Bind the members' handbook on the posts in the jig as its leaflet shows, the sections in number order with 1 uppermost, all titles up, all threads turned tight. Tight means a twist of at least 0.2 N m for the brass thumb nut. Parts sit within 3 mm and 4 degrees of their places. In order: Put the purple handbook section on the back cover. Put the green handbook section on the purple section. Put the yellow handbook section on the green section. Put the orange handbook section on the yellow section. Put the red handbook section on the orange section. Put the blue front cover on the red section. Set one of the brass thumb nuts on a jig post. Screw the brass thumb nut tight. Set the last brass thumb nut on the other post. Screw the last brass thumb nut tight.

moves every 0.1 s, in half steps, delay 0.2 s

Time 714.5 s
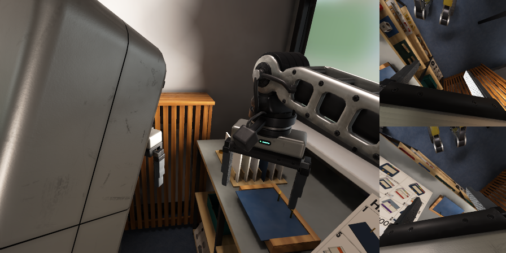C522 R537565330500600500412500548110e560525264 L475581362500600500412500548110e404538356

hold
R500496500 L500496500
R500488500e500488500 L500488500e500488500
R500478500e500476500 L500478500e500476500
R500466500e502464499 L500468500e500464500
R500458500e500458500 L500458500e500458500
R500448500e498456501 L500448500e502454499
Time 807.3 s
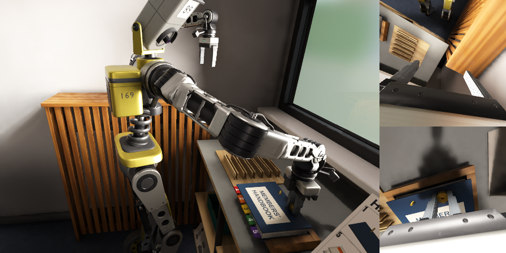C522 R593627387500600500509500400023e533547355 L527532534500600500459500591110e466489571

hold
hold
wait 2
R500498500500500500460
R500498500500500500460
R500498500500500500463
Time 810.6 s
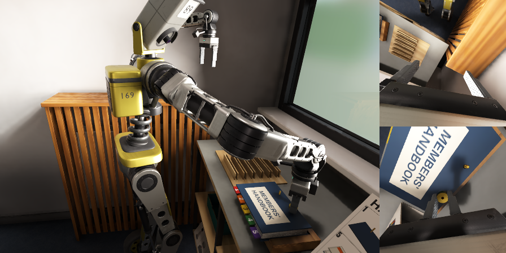C522 R593627386500600500561500579023e533547354 L527532534500600500459500591110e466489571

R499498498500608500500
R500498500500608500500
R500498500500606500500
R500496500500606500500
R502496499500602500522
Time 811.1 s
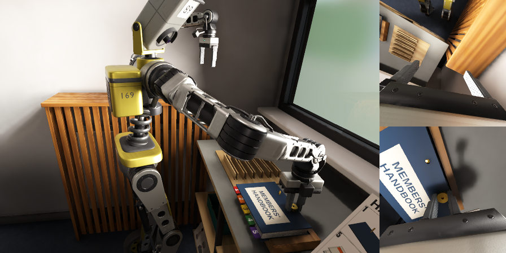C522 R593627386500600500600500492023e533547354 L527532534500600500459500591110e466489571

R502496499500568500500
R500498500500530500500
R498502501
hold
hold
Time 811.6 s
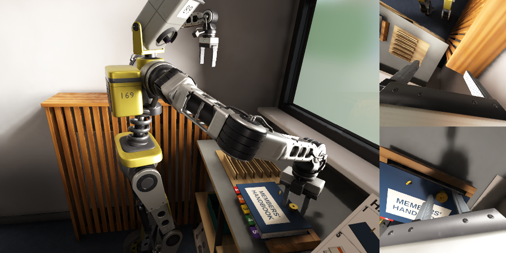C522 R593627386500600500570500429045e533548354 L527532534500600500459500591110e466489571

hold
R500500500500454500500
R500500500500408500500
R500500500500388500500e505494502
R500500500500388500500
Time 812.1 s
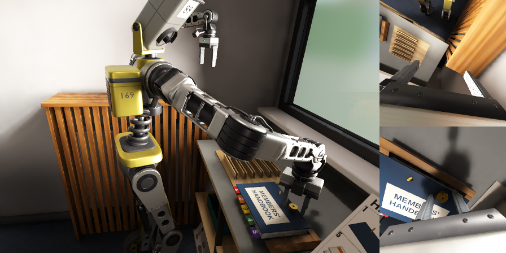C522 R593627386500600500589500455045e533548354 L527532534500600500459500591110e466489571

R502498499500388500500
R500500500500388500500
R500500500500388500500
R500500500500388500500
R500500500500388500500
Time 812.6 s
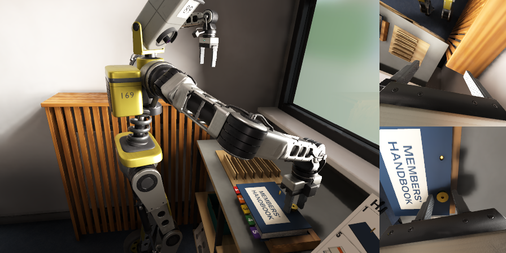C522 R593627386500600500584500554045e533547354 L527532534500600500459500591110e466489571

R500500500500388500500
R500500500500386500500
R500500500498386501500
R500500500498388501500
R500500500500388500500
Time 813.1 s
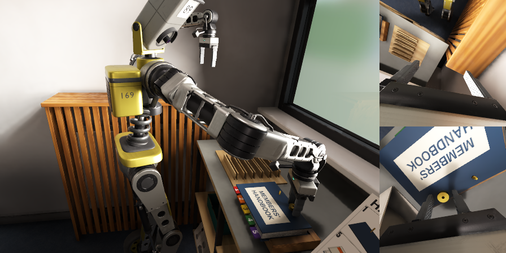C522 R593627386500600500495500600045e533547354 L527532534500600500459500591110e466489571

R500500500500388500500
R500500500500388500500
R500500500500388500500
R500500500500388500500
R500500500500388500500
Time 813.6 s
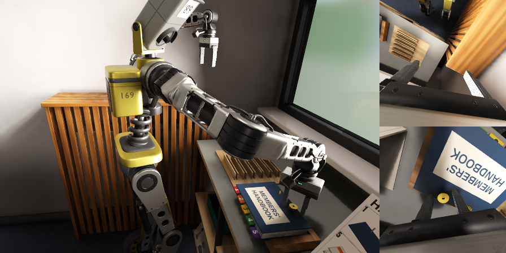C522 R593627386500600500417500556045e533547354 L527532534500600500459500591110e466489571

R500500500500388500500
R500500500500388500500e505494502
R500500500500388500500
R500500500500388500500
R498500501500388500500
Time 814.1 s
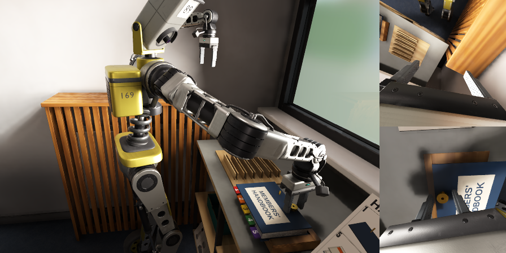C522 R593627386500600500410500457045e533547354 L527532534500600500459500591110e466489571

R500500500500386500500
R500500500500386500500
R500500500500388500500
R500500500500396500460
R500500500500430500460
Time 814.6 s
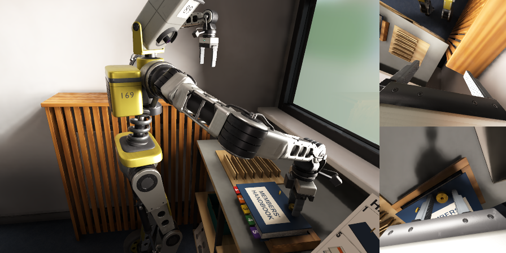C522 R593627386500600500492500400045e533546354 L527532534500600500459500591110e466489571

R500500500500470500469
R501500497500492500500
hold
hold
R501500497500548500500
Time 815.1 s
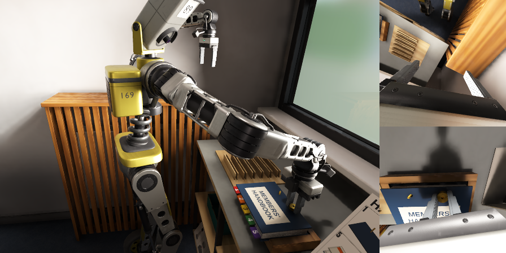C522 R593627386500600500534500406023e533547354 L527532534500600500459500591110e466489571

R501500497500594500500
R501500497500612500500
R501500497500614500500
R501500497500616500500
R501500497500616500500
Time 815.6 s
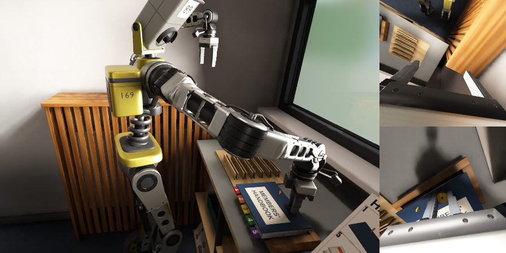C522 R593627386500600500472500404023e533547354 L527532534500600500459500591110e466489571

R501500497500614500500
R501500497500614500500
R501500497500616500500
R501500497500616500500e505494502
R501500497500614500500
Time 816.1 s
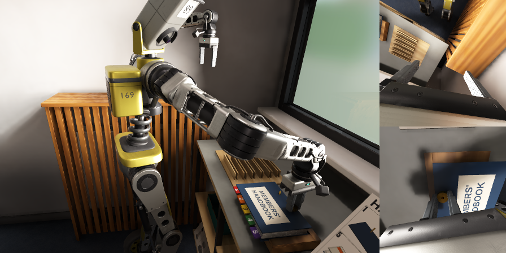C522 R593627387500600500403500475023e533547354 L527532534500600500459500591110e466489571

R501500497500614500500
R501500497500614500500
R501500497500616500500
R501500497500616500500
R499500498500614500500
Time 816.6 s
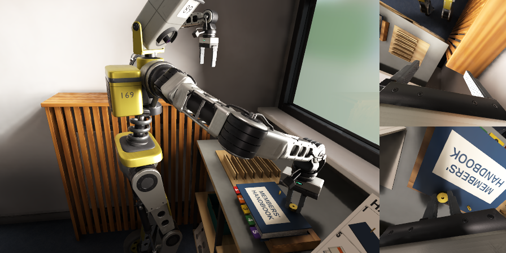C522 R593627387500600500430500571023e533546354 L527532534500600500459500591110e466489571

R499500498500614500500
R499500498500614500500
R499500498500612500500
R499498498500612500500
R499498498500612500500
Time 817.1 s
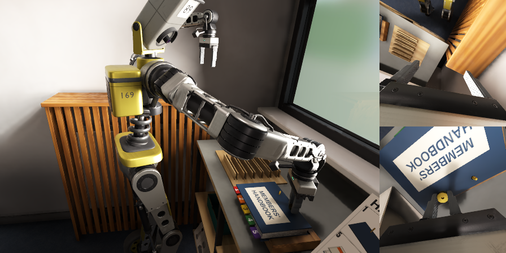C522 R593627386500600500536500593023e533547354 L527532534500600500459500591110e466489571

R499498498500614500500
R499498498500614500500
R499498498500612500500
R499498498500612500500
R499498498500612500500
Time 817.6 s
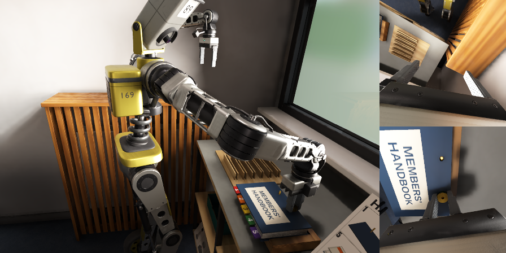C522 R593627386500600500599500516023e533548354 L527532534500600500459500591110e466489571

R501498497500612500500e499494498
R501498497500606500522
R501498497500570500500
R501498497500532500500
hold
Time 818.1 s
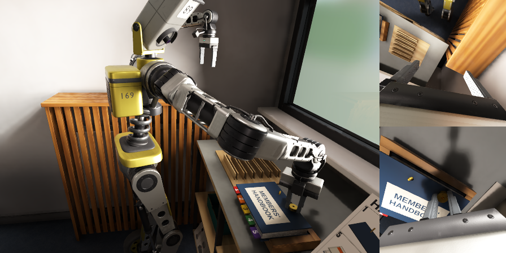C522 R593627386500600500573500432045e533547354 L527532534500600500459500591110e466489571

hold
hold
hold
R501500502500454500500
R501500502500408500500
R500500500500388500500
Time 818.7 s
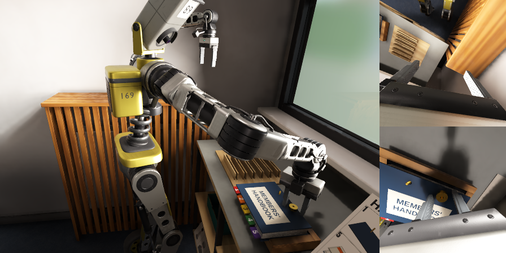C522 R593627386500600500573500431045e533547354 L527532534500600500459500591110e466489571

R500500500500388500500
R500500500502388499500
R500500500500388500500
R500500500500388500500
R500500500500388500500
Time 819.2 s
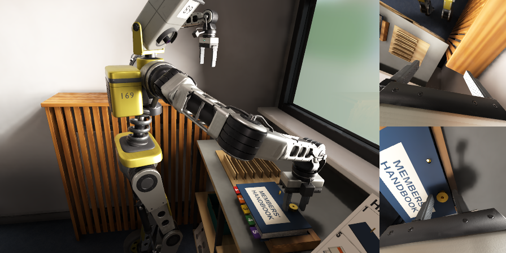C522 R593627386500600500599500516045e533547354 L527532534500600500459500591110e466489571

R500500500500388500500
R500500500500388500500
R500500500500386500500
R500500500500388500500e503494501
R499500498500388500500
